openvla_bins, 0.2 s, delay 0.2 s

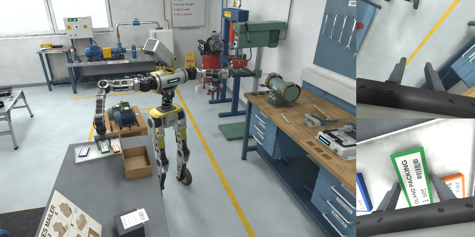R -529 206 1795, 3 89 46, 94 -18 30, 68. L 295 -152 1985, 3 89 46, 82 -28 49, 40. Base. Camera 1007, -3 -89 -46

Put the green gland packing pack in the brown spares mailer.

128 128 128 128 129 128 119 128 128 128 128 128 128 94 128 128 128
